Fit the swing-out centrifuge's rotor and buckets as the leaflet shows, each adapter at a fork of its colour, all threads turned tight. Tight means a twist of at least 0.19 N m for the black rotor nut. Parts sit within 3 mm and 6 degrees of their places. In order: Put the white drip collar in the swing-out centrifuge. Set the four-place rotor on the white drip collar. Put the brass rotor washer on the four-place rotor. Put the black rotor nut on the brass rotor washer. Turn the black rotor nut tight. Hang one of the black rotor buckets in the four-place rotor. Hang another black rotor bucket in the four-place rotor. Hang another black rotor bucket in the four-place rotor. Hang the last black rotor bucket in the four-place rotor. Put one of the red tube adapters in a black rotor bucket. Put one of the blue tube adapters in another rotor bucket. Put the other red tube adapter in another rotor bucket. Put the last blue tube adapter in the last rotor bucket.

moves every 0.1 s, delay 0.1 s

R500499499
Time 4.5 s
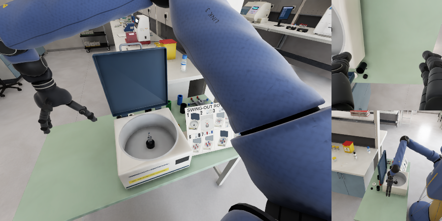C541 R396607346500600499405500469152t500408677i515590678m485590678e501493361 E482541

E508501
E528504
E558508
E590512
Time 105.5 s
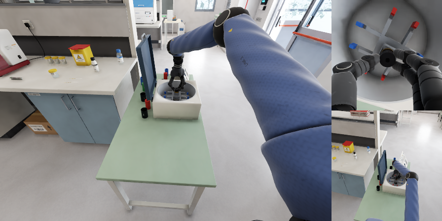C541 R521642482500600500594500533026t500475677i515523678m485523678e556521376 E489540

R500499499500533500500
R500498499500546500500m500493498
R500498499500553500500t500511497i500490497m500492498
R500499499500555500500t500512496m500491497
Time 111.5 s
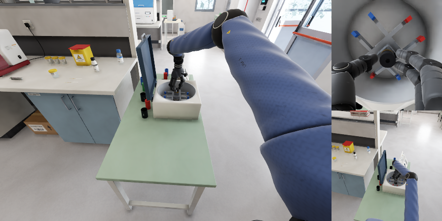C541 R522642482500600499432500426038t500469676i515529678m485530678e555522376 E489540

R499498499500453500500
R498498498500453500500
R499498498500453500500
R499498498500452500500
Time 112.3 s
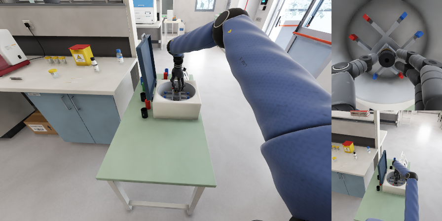C541 R521642482500600500565500424038t500469676i515529678m485530678e556521376 E489540

R499498498500452500500
R499499498500452500500
R499498498500454500500
R499498498500461500500
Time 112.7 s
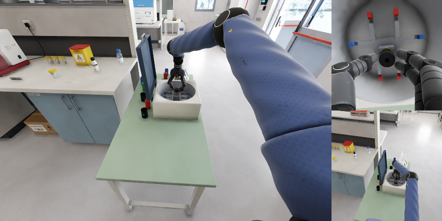C541 R521642482500600500599500486038t500469676i515529678m485530678e556521376 E489540

R499498498500469500500t500503500i500497500m500496500
R500498498500482500500t500505500i500496500m500495500
R500498498i500496500m500495500
Rt500505500i500496500m500495500
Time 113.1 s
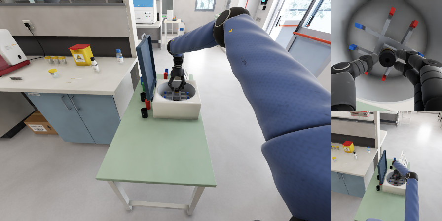C541 R521642482499600500595500532033t500471676i515527678m485527678e557521376 E489540

Rt500499500i500496500m500495500
Ri500496500m500495500
Rt500504499i500498500m500497499
Rt500511497i500496498m500496498
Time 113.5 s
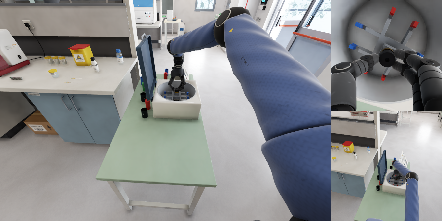C541 R521642482499600500595500532029t500472677i515524678m485523679e557520376 E489540

R499499498500501500500t500515495i500493497m500493497
R499499498500510500500e497518505
R500498499500522500500t500512496i500492498m500492497
R500498499500537500500
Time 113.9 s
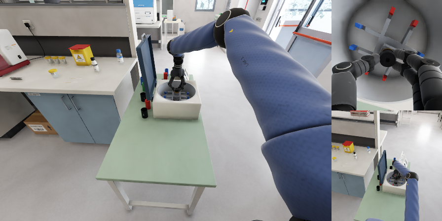C541 R521642482499600500596501527026t500475676i515524678m485523678e557522377 E489540

R500498499500549499500
R500498499500555499500
R500498499500555500500
R501499499500555500500
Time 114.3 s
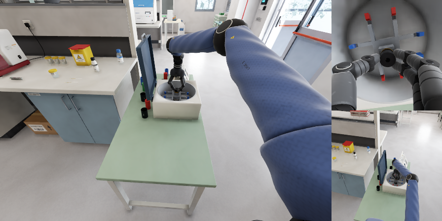C541 R521642482500600500592500460026t500475676i515524678m485522678e559529378 E489540

R501498498500555500500
R501498498501554500500
R501499498500553499500
R501498497500552500500
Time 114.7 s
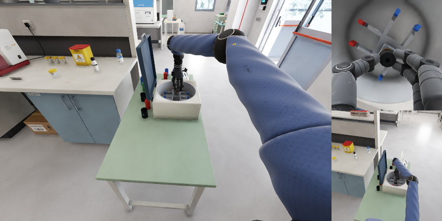C541 R521642482500600501532501405026t500475676i515524678m485522678e561537379 E489540

R500498497500552500500
R501499497500552500500
R500498497500551499500
R500499496500549499500
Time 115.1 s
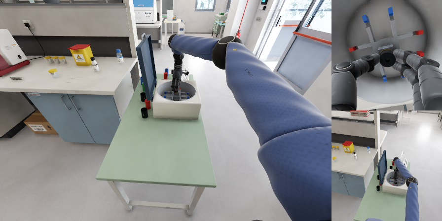C541 R521642482500600500455500411026t500475676i515524678m485523678e561543380 E489540

R500499496500548500500e490509501
R500498496500548500500e493502500
R500498496501548500500e492502500
R500498496500548499500e489507501
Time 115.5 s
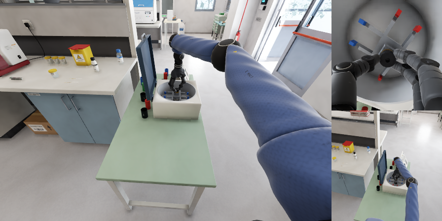C541 R522642482500600500406500465026t500475676i515524678m485523678e561544380 E489540

R500498496500547500500e490506501
R499499496500546500500e491505501
R499498496500545499500e489508501
R499499497500545500500e489507501
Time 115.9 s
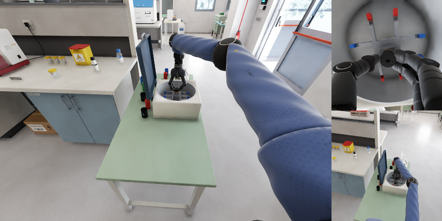C541 R522642482500600500406500535026t500475676i515524678m485523678e562544380 E489540

R499499497501546500500e491506501
R499498497501547500500
R499499497500547500500
R499499497500548500500
